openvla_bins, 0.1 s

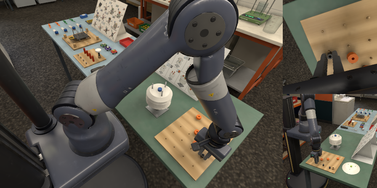R 251 245 622, -2 70 72, -64 -56 52, 15. Base. Camera 644, 2 -69 -72

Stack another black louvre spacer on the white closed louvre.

128 128 128 128 128 128 20 128 128 128
